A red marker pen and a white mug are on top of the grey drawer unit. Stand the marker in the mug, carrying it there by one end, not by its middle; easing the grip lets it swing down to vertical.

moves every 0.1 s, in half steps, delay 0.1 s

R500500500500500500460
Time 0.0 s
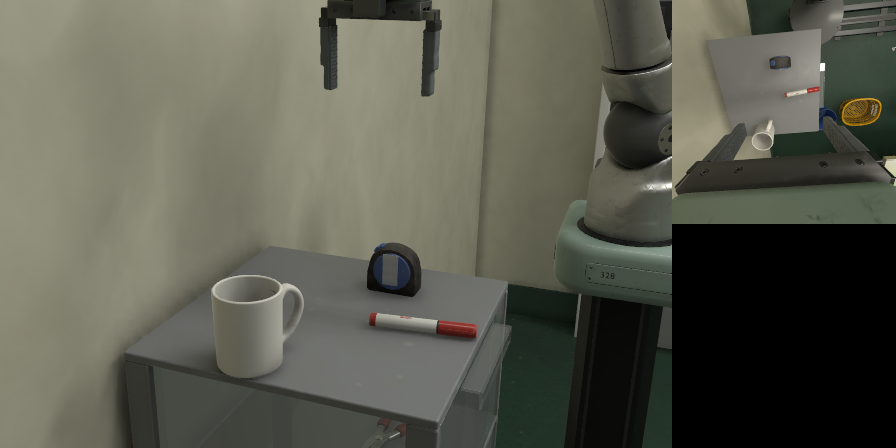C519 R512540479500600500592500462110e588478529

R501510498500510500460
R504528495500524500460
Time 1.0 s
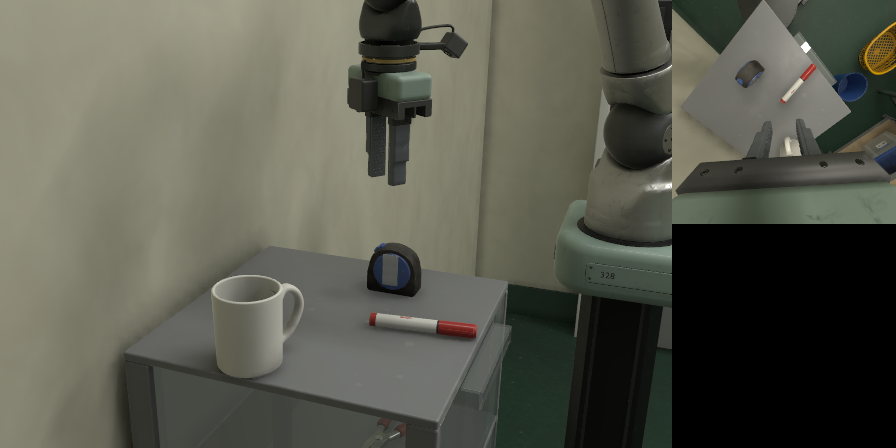C519 R515570474500600500540500408034e585480523

R505572493499552502500
R504570495500550500500
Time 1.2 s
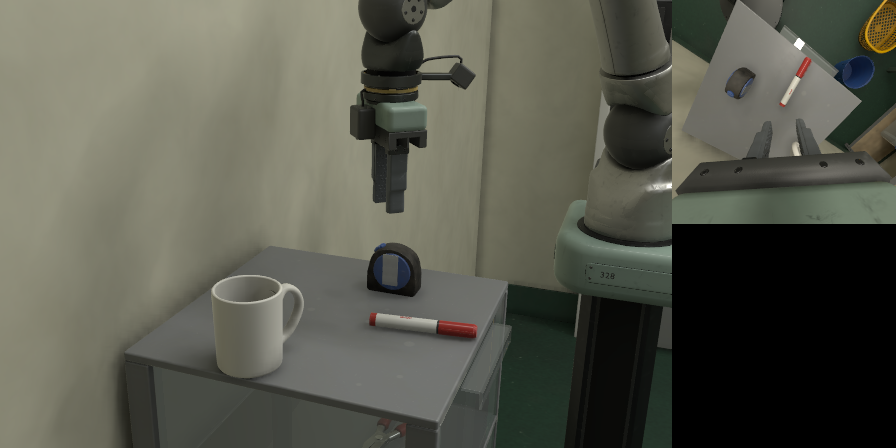C519 R516576474500600500525500403034e584481521

R504572495500550500500
R502572494500552500500
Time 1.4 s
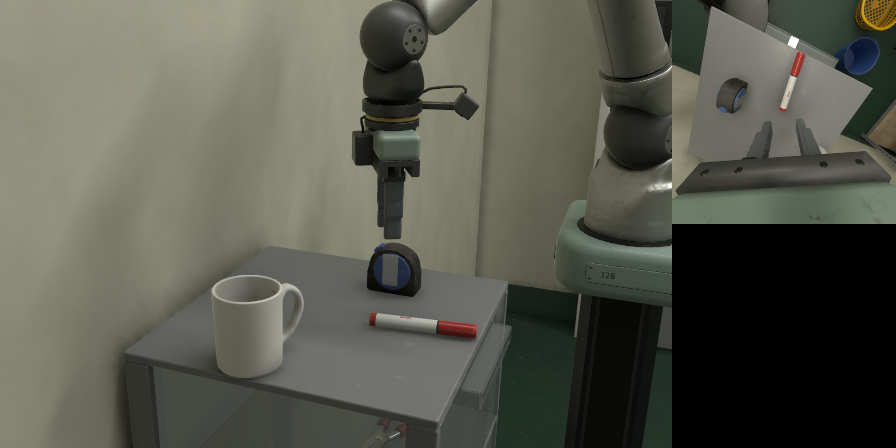C519 R516584473500600500506500400034e583483519

R501572496500546500500
R501574498500538500500
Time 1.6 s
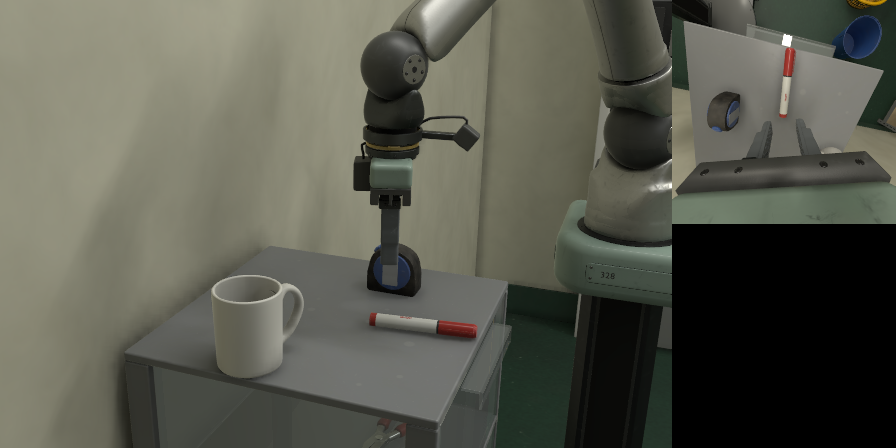C519 R516592473500600500486500401034e580485516

R503560499499524502500
R501542498
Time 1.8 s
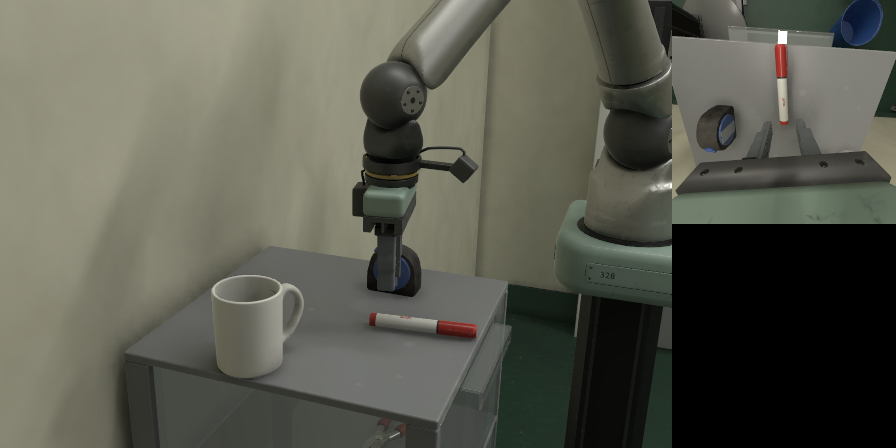C519 R517601472500600500474501404034e578487512

R500524500
hold
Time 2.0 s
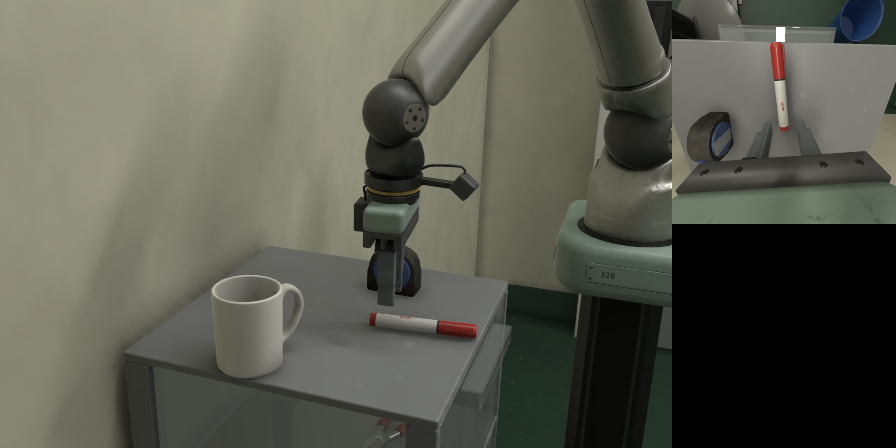C519 R517605472500600500472500404034e576489510

hold
R497502501
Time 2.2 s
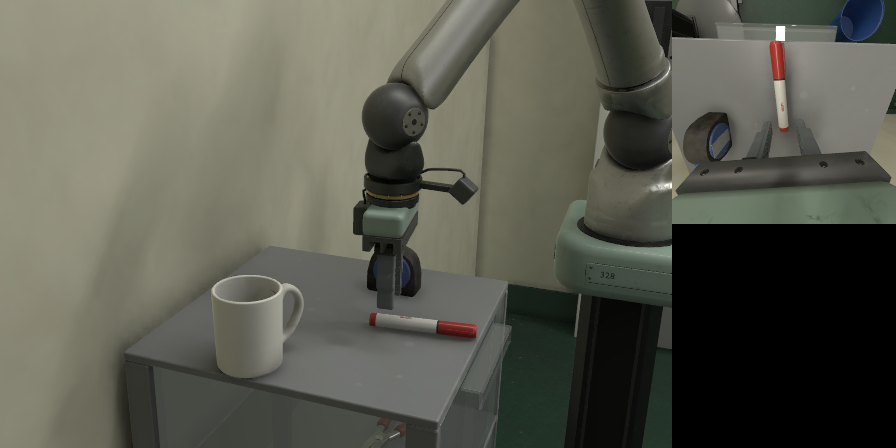C519 R517605472499600500472500404034e576489510

R487516506
R475528510499502497500
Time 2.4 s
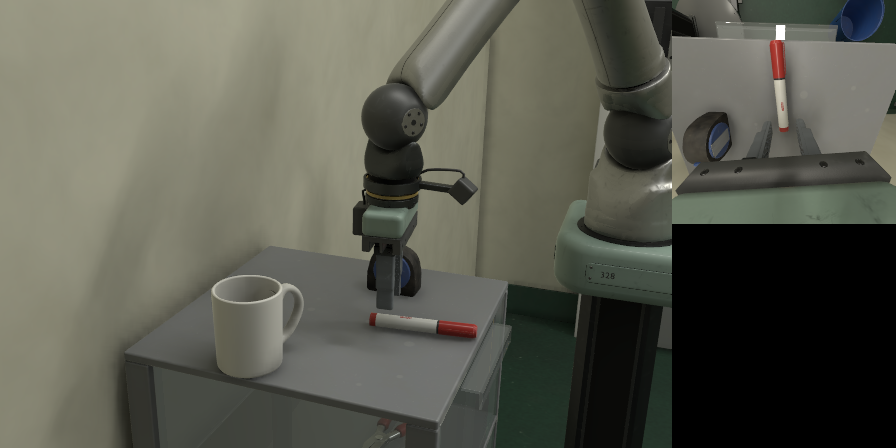C519 R516606472499600500473500404034e576489510

R476534508
R483534506
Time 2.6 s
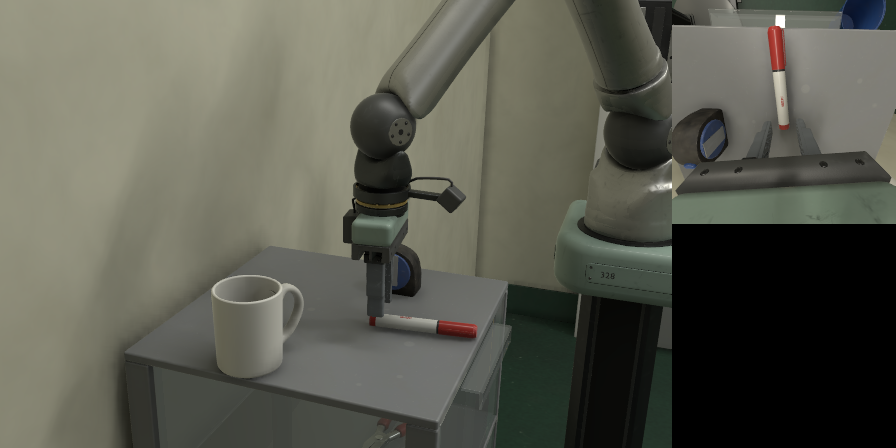C519 R513609474501600500471500404034e573491510

R490524503
R497516501
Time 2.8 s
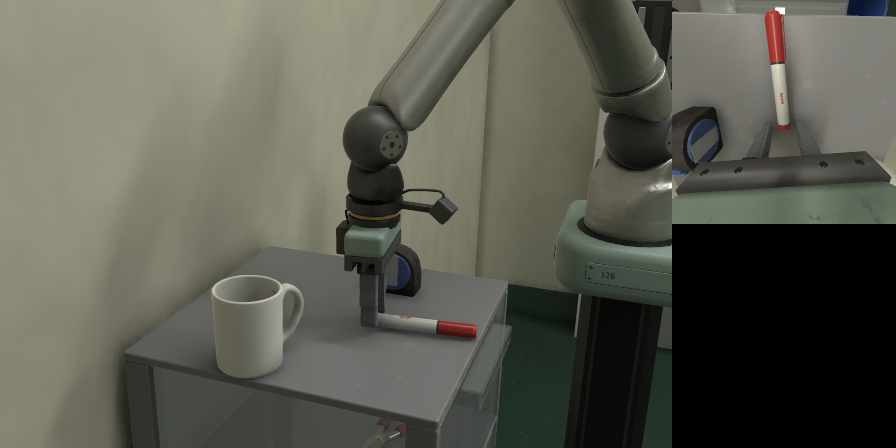C519 R512613474501600500472500404034e570493509

R500508500
hold
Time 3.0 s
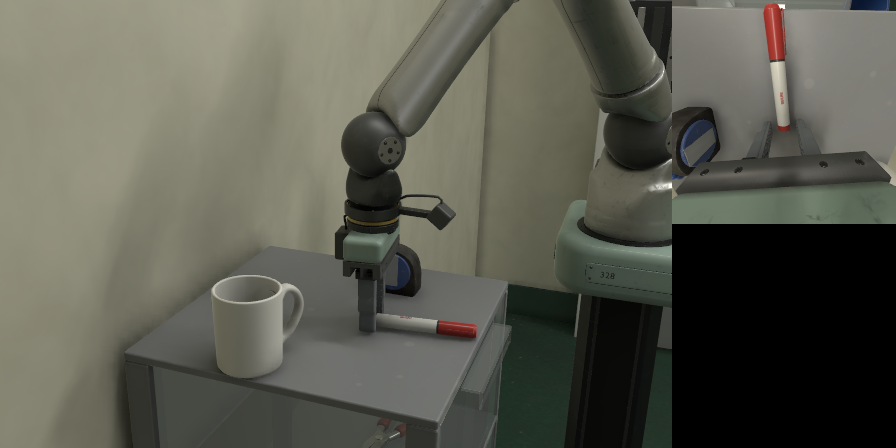C519 R511614474501600500472500404034e569494508

hold
R500500500500500500480
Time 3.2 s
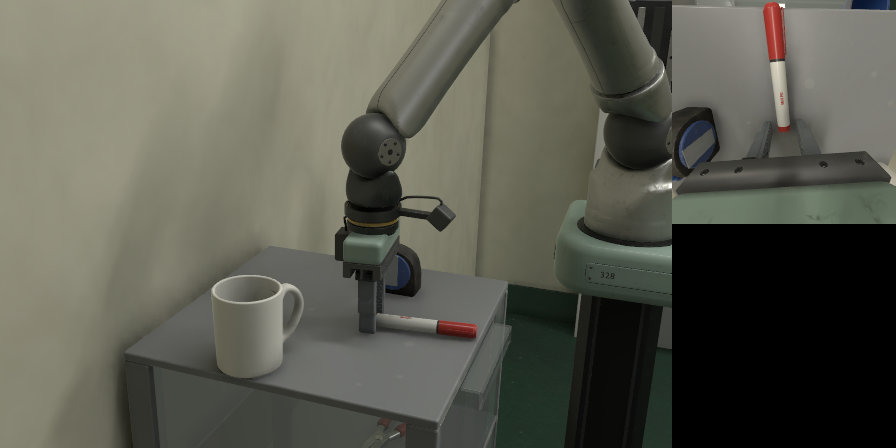C519 R511614474501600500472500404034e569494508

hold
hold
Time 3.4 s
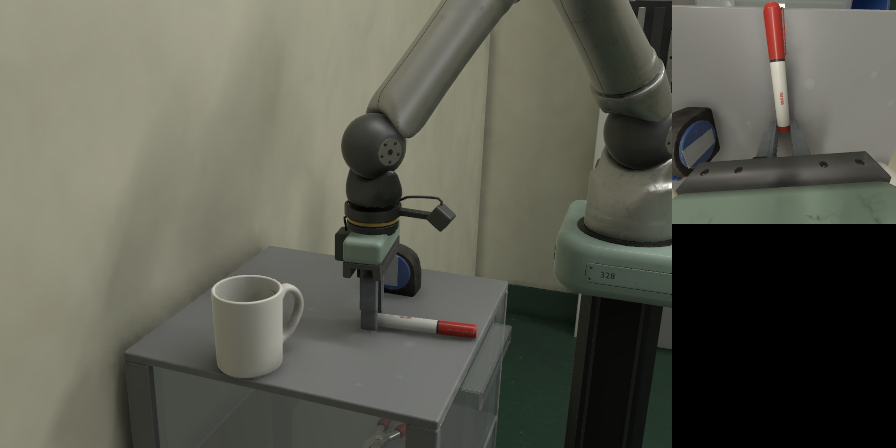C519 R511614474501600500472500404016e569494508

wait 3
R500500500500500500504
hold
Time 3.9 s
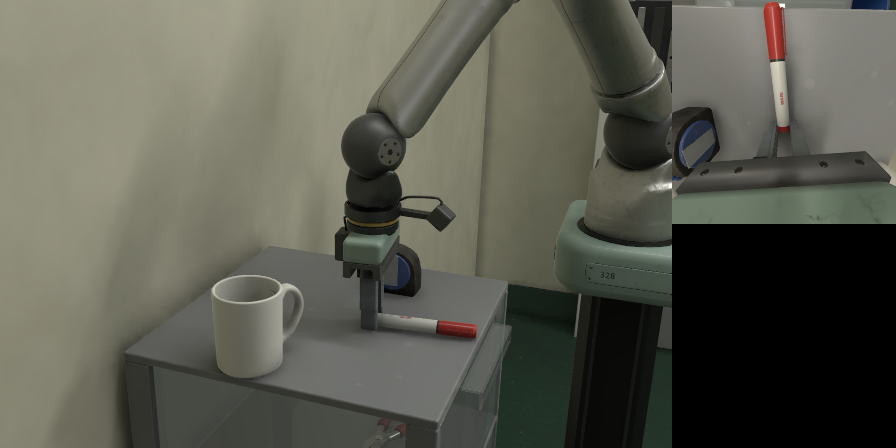C519 R511614474501600500472500404016e569494508

hold
hold
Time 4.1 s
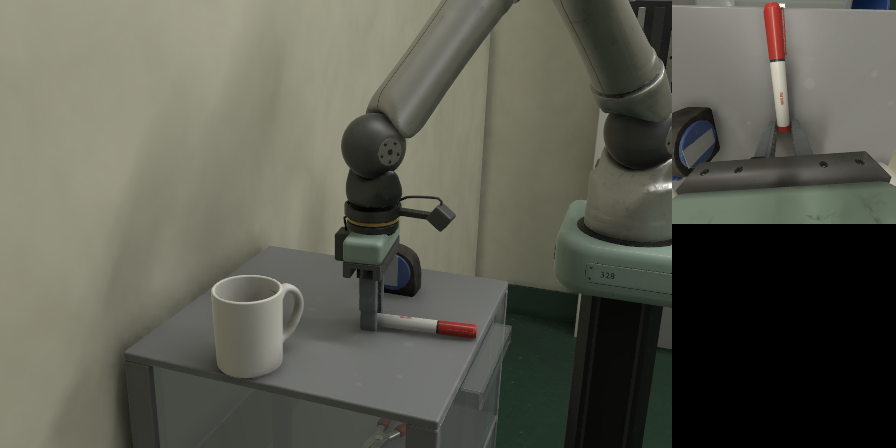C519 R511614474501600500472500404020e569494508

R500500500500500500496
hold
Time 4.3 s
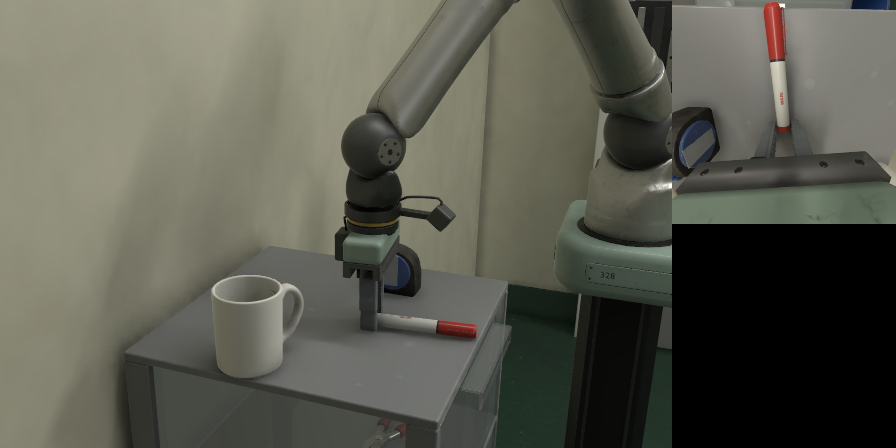C519 R511614474501600500472500404019e569494508

hold
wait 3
R500478500
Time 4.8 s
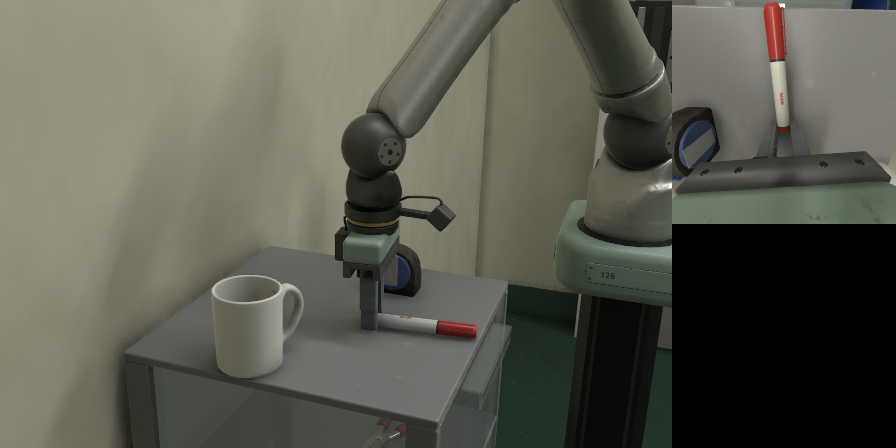C519 R511614474501600500472500404017e569494508

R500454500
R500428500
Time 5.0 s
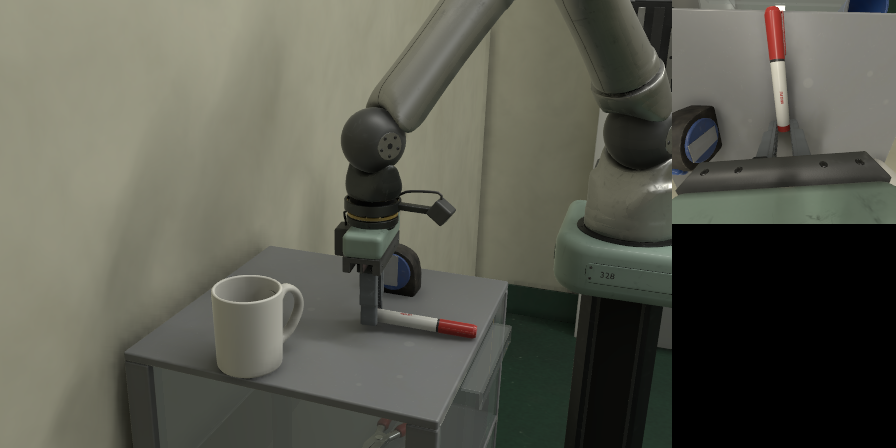C519 R511611474501600500472500404017e570494509

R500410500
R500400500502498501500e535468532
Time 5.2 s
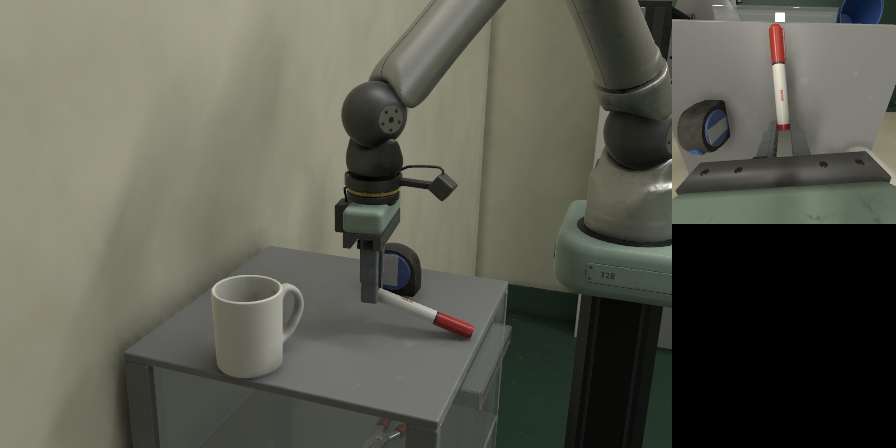C519 R511602474500600500472500404017e573491511

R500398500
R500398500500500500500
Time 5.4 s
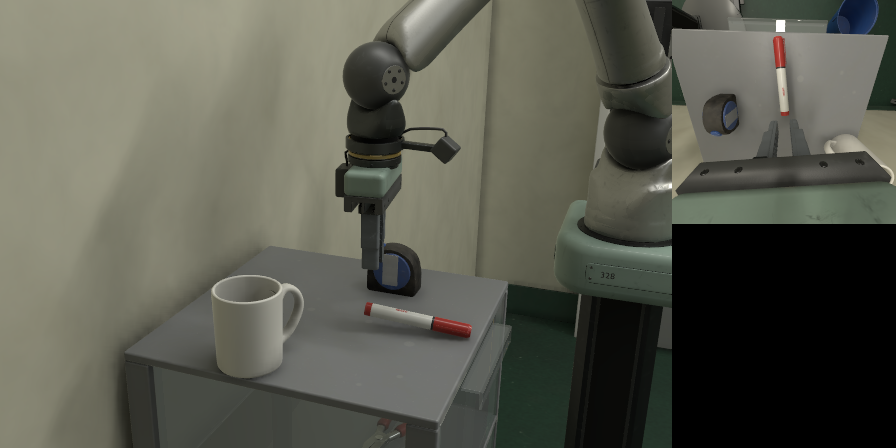C519 R511588474500600500472500404016e579485516

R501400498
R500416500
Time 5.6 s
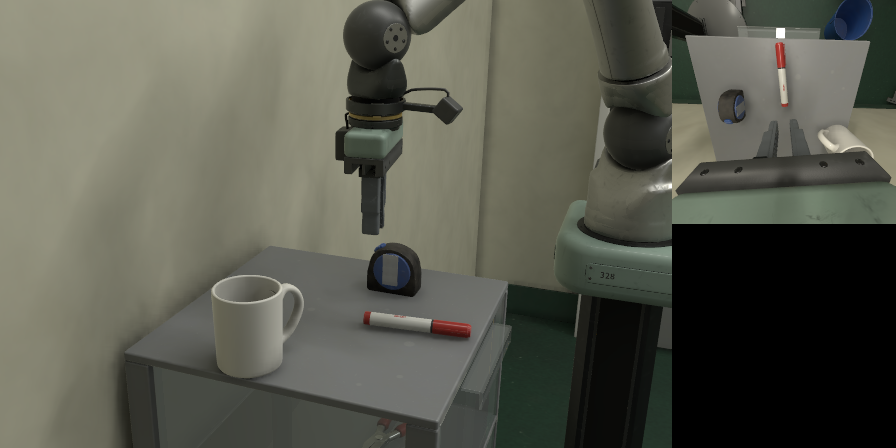C519 R511579474500600500472500404016e581484517

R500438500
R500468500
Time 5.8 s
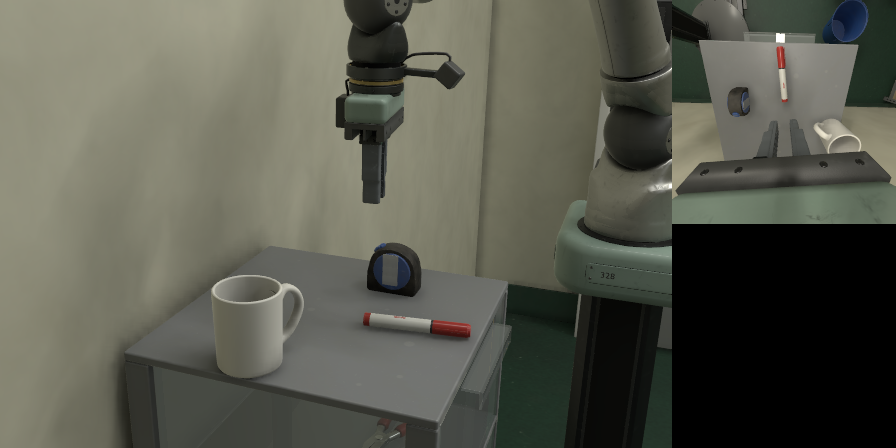C519 R511571474500600500472500404016e584482519

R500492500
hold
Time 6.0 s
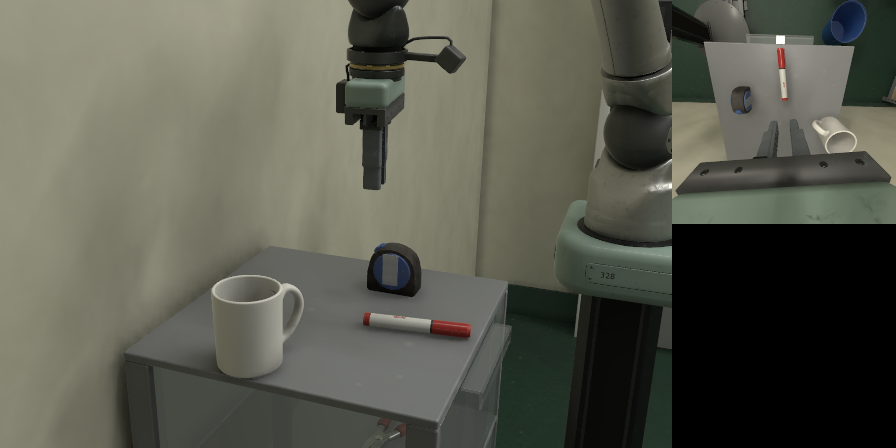C519 R511568474500600500472500404016e585481520

R500500500
R500504500500500500518
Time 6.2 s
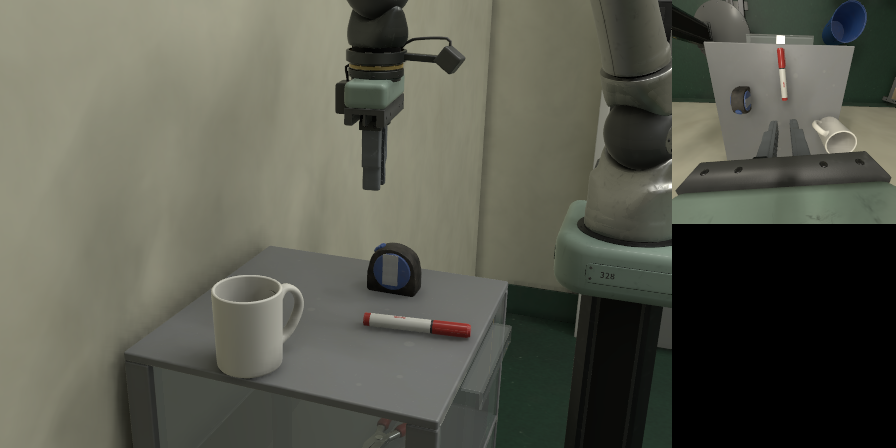C519 R511568474500600500472500404016e585482520

R505522498
R508546496
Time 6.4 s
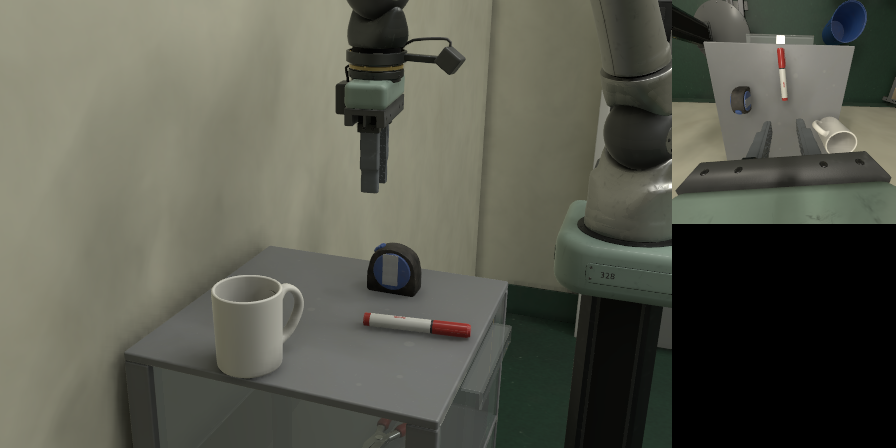C519 R511569474500600500472500404034e585482520

R510566495
R510580495
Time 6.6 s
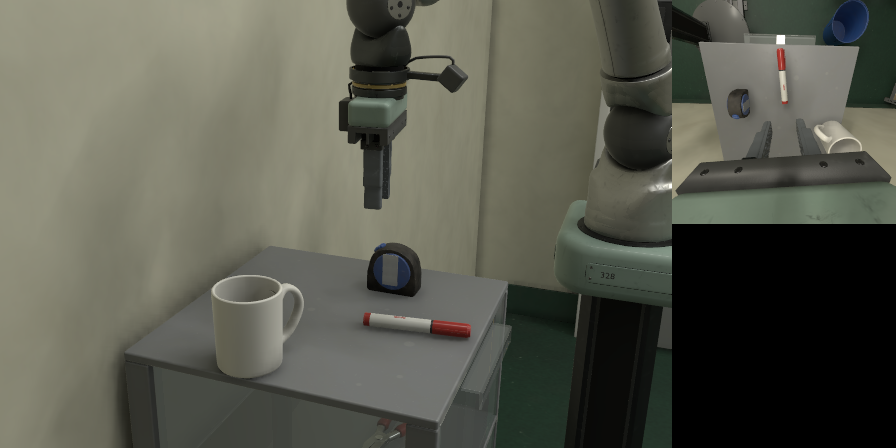C519 R513577474500600500472500404034e583483518

R510584495
R510586497
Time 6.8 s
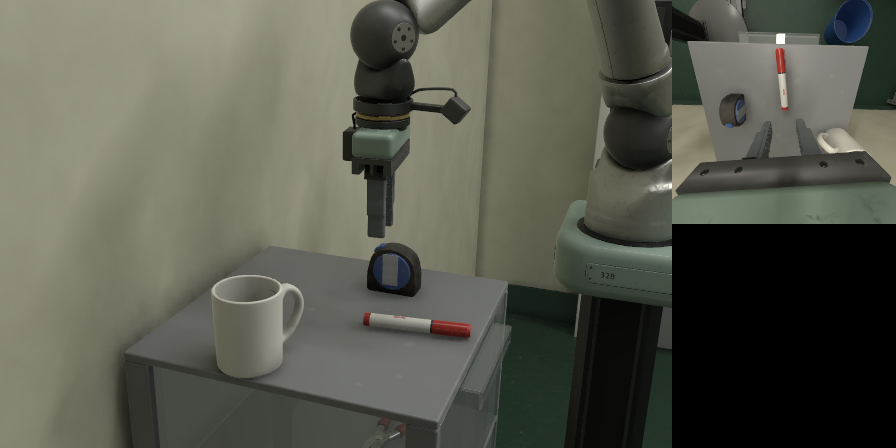C519 R514584473500600500472500404034e582483517

R507586498
R505582498
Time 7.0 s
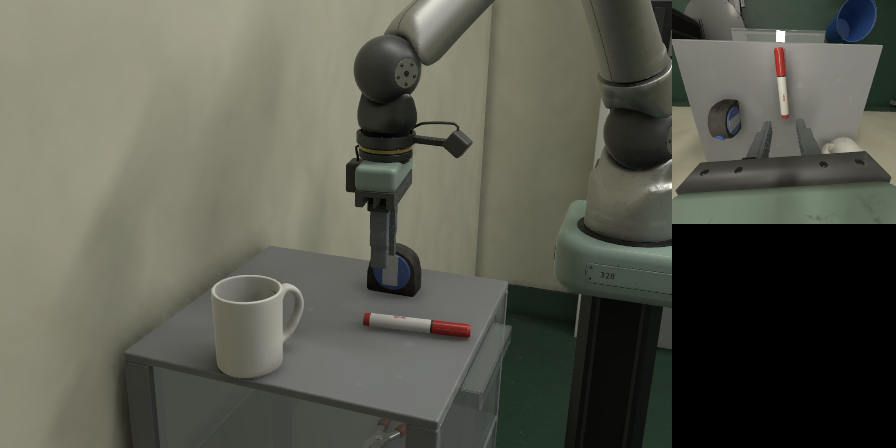C519 R515596473500600500472500404034e578487513

R503564499
R501544498
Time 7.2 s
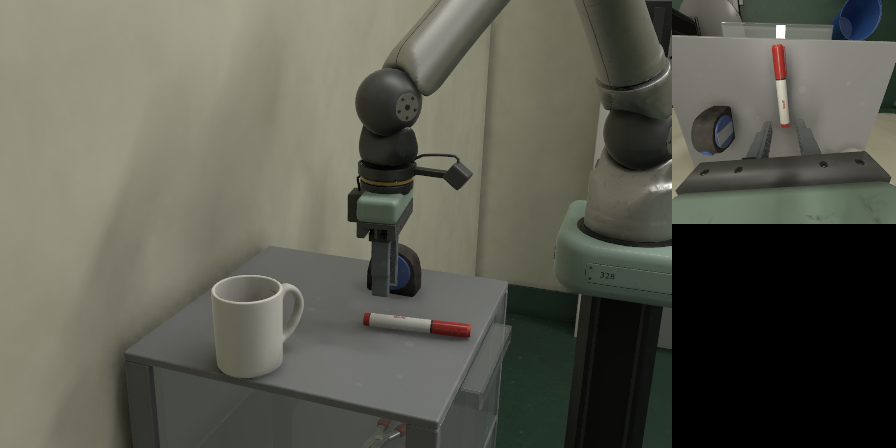C519 R515603473500600500472500404034e576488512

R500522500
hold
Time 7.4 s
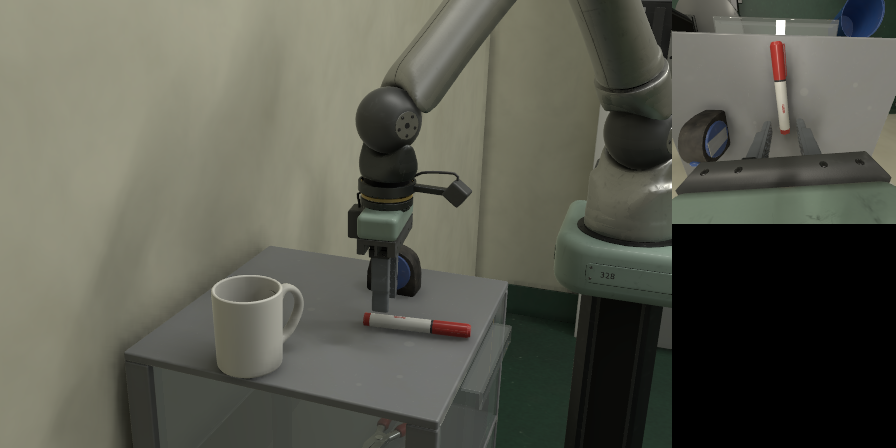C519 R515607473500600500472500404034e574490510

hold
hold
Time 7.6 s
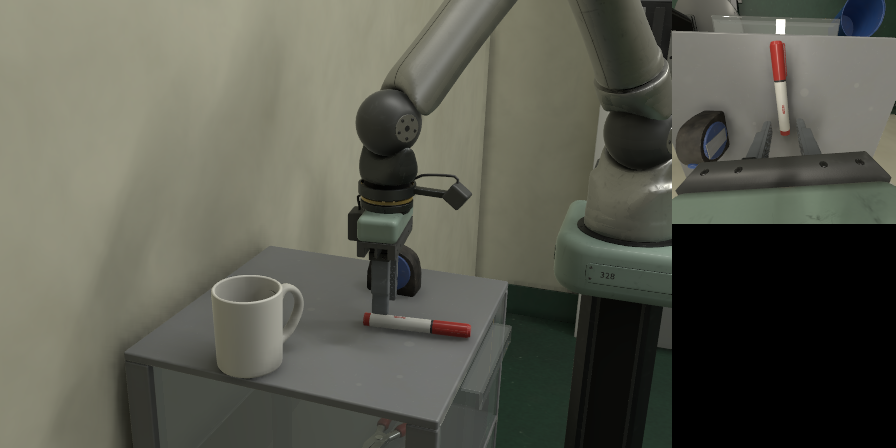C519 R515607473500600500472500404034e574490510

hold
R488510504
R476522508
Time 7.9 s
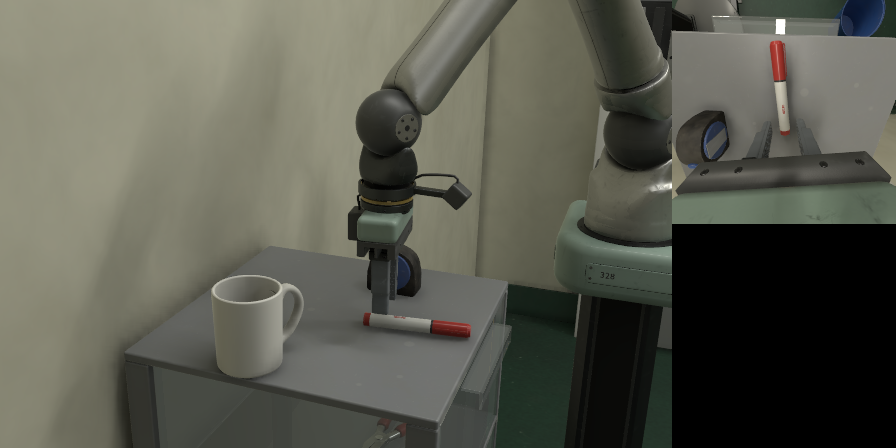C519 R515607473500600500472500404034e574490510

R474526507
R481524506500498500500
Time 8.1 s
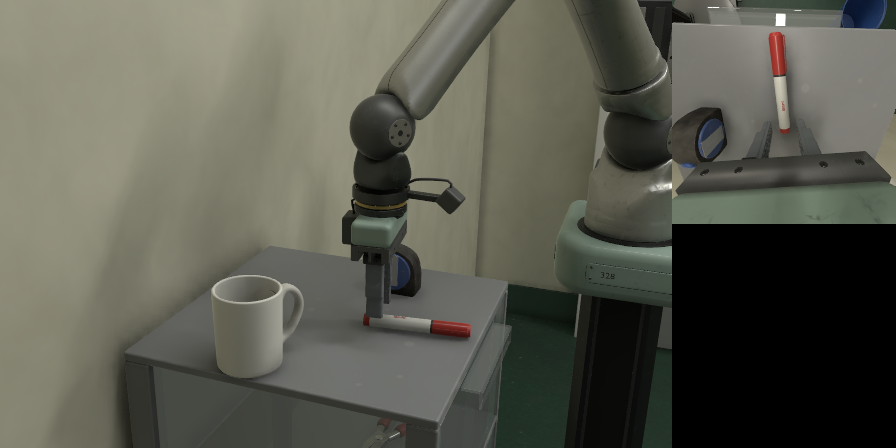C519 R512610474500600500472500404034e570493509

R490520503
R496514501
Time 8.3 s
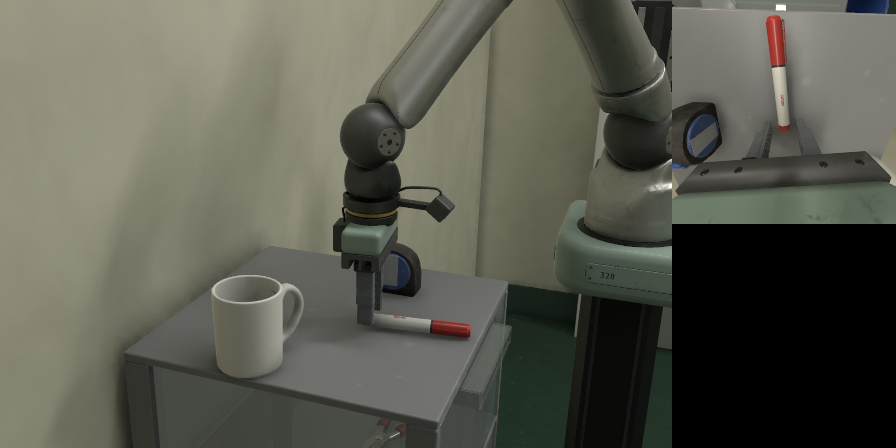C519 R510613474500600500473500404034e569494508

hold
hold
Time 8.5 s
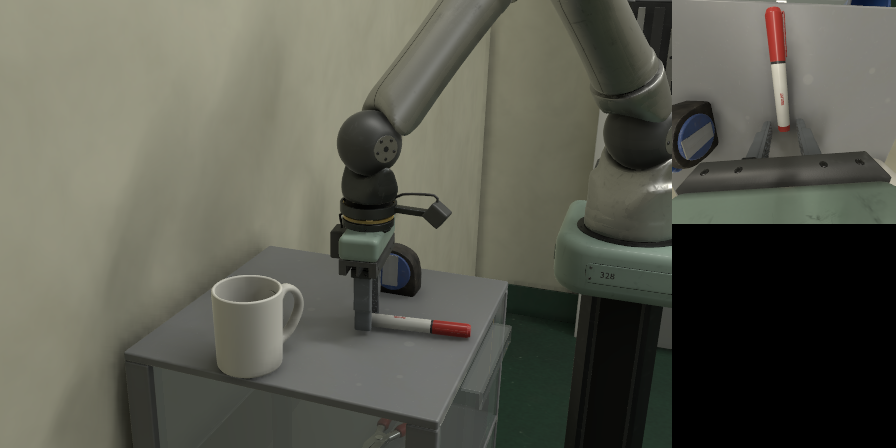C519 R510614474500600500473500404034e568495508

R500500500500500500480
hold
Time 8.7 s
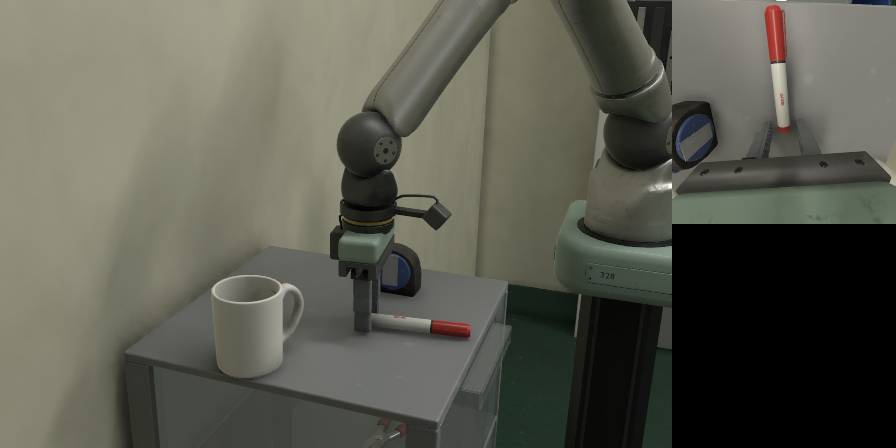C519 R510614474500600500473500404033e568495508

hold
hold
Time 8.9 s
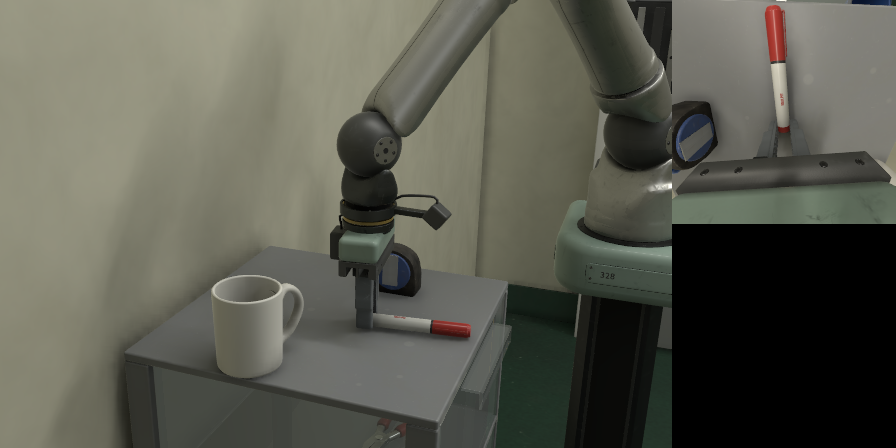C519 R510614474500600500473500404016e568495508

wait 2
R500500500500500500504
hold
